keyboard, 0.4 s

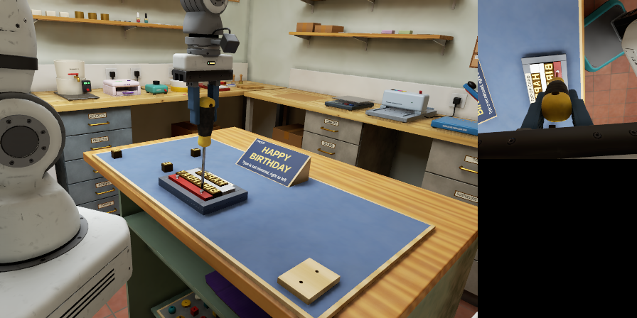R -64 150 667, 1 100 0, -75 1 -66, 31. Base. Camera 360, 2 33 94, 100 -5 0

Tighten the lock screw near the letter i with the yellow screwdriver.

> d2 w4 q51 x10
